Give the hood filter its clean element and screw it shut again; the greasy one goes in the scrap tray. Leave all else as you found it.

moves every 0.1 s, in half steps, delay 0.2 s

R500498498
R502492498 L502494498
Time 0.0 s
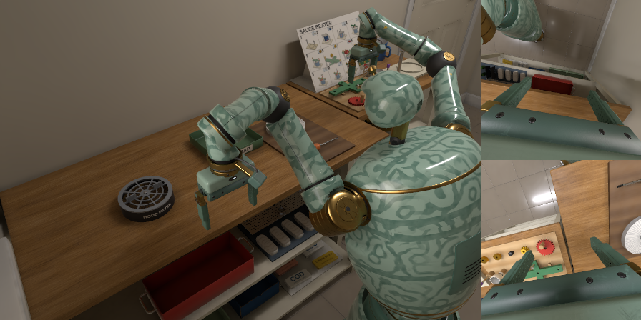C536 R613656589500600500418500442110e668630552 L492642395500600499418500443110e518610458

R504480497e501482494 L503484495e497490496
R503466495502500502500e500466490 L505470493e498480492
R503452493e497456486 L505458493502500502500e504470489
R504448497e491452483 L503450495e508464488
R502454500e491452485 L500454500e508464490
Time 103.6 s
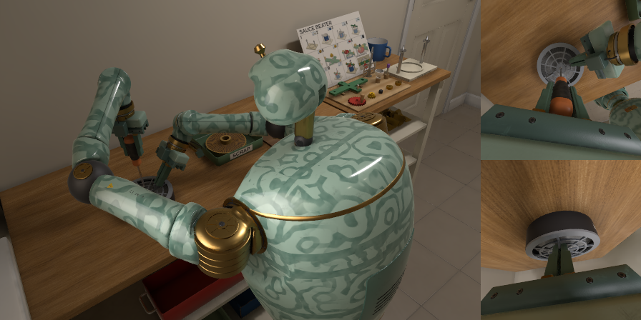C536 R428685472450576459562500422003e527652504 L419650467500600500600500499029e420619399

L500498500498382500500
L500498498498382498500
L502498498500380498500
Re500502500 L502498498500382500500e511460492
L502498500498382500500
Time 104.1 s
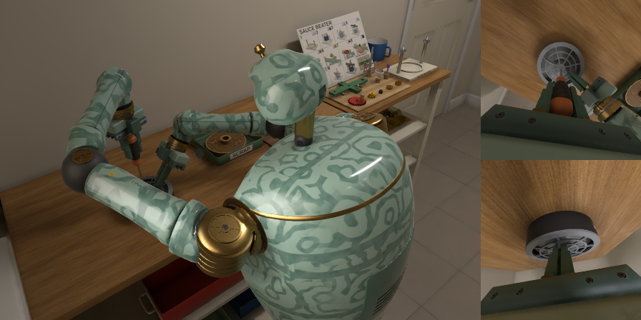C536 R428685472450576459562500422003e527652504 L418650467500600500544500590029e421609396

L502498500498382500500
L500498500500382500500
L502500500500382500500
L502500500500380500500
L500498500498380498500e509486504
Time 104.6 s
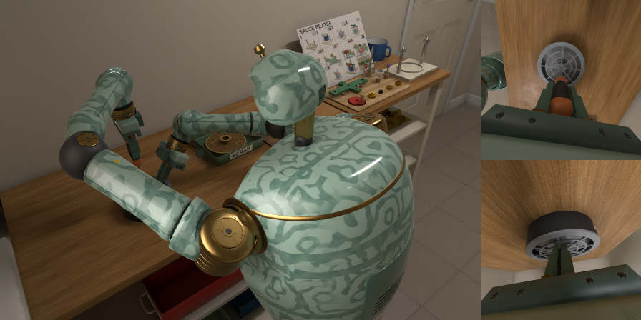C536 R428685472450576459562500422003e527653504 L418650467500600500439500579029e424600395

L500498500498382498500e504496501
L500498500500382500500e502496498
L502498500500382500500e500498500
L502498500498380500500e500502502
L500500500498380498500e500502502
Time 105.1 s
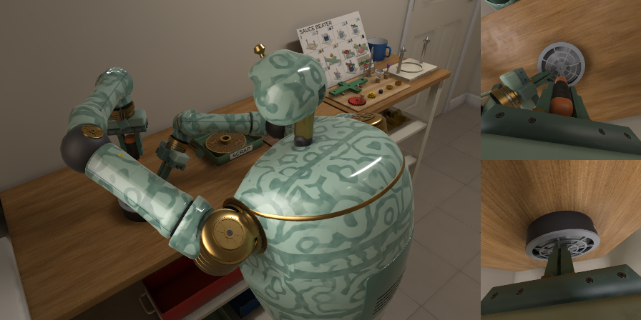C536 R428685472450576459562500422003e527653504 L418650467500600500402500479029e426595395

L500500500500380500500e500500498
L500498500500380500500e500500498
L500500500500390500500e496506501
L500508500500430500500
L500516500500482500500
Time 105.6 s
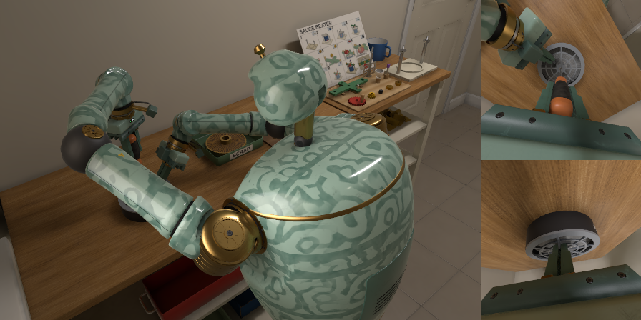C536 R428685472450576459562500422003e527653504 L418650468500600500476500403029e426596395

L502512500500546500500
L502506500500594500500
L500506498500616500500
L500506498502620498500
L500506498502622498500
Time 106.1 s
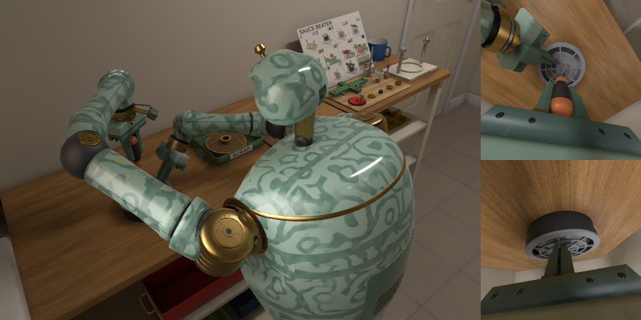C536 R428685472450576460562500422003e527653504 L419652468499600500452499412029e424600395

L500506498500620500500
L500506500500622500500
L500506498500622500500
L500506498502620500500
L498506498502620500500
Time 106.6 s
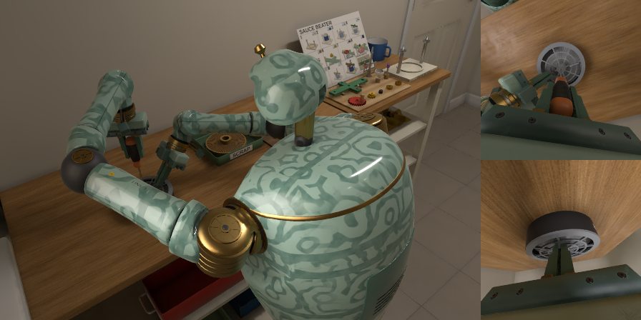C536 R428685472450576460562500422003e527653504 L419652467500600500400500505029e421609396

L498506500500620500500
L500504500500622500500
L500504498500620500500
L500504498502620500500e498526502
L500504500502622500500e499514504
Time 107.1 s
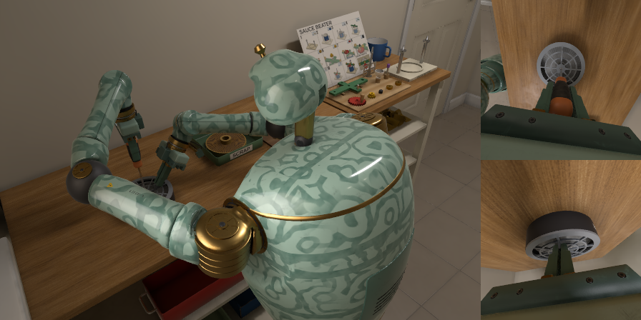C536 R428685472450576459562499422003e527653504 L419652467500600500471500596029e420620398

L500506500500620502500e500506500
L500506500500622502500e500504498
L500506500500620500500e500504500
L500506500500620500500e499504504
L500506500500622500500e499504504
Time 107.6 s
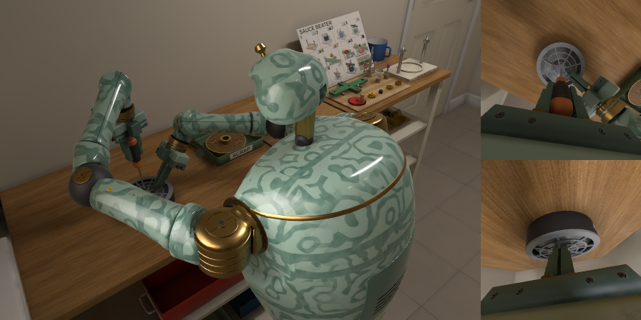C536 R428685472450576460562500422003e527652503 L418652467500600500573500568029e420621399

L500506500500622500500e500504500
L500506500500614500500
L500506500500572500500e500508502
hold
hold
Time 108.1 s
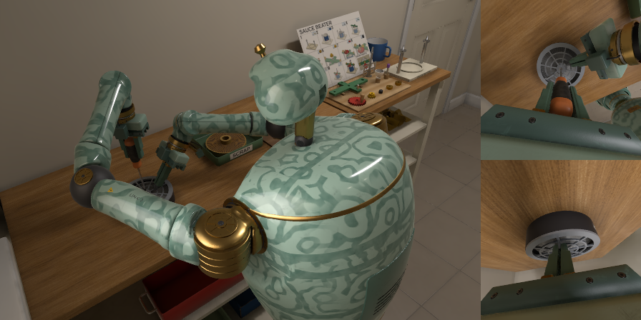C536 R428685472450576459562500422003e527653504 L419652467500600500598500478029e420622399

hold
L500494500500504500500
L500486500500498500500e502478498
L502486500500456500500e501462496
L502492498500408500500
L500498498500386500500
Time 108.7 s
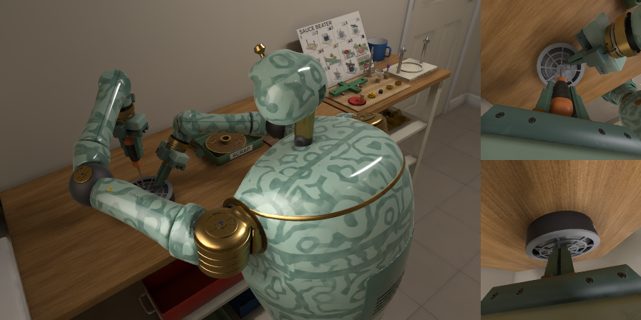C536 R428685472450576459562499422003e527653504 L418651468500600500597500477029e420620399

L500498498500382500500
L500498500500382498500
L500498500500382498500
L502498500498382500500
L502498498498380500500
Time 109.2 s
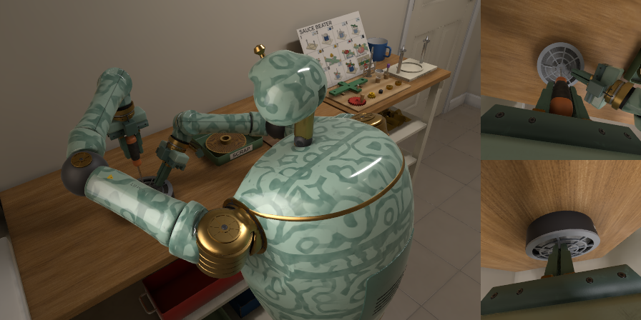C536 R428685472450576459562500422003e527653504 L418650467500600500564499577029e421608396

L502498498500382500500
L500498500500380498500
L500498500500382498500
L502498500498380500500
L502500500498380500500
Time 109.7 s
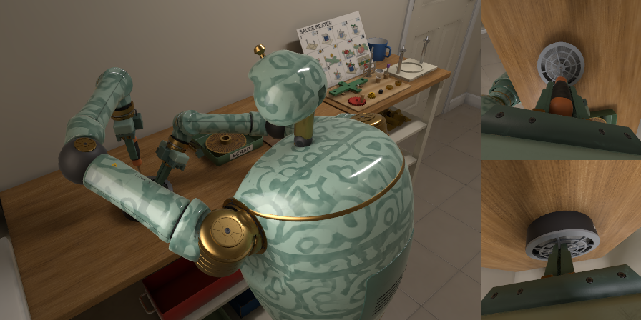C536 R428685472450576459562500422003e527653504 L418650467500600500468500595029e423601395

L502498500500382500500e509482502
L500498500500380500500e503494504
L500498500500380498500e500500502
L502500500500382498500e500500500
L500500500498382500500e500502500
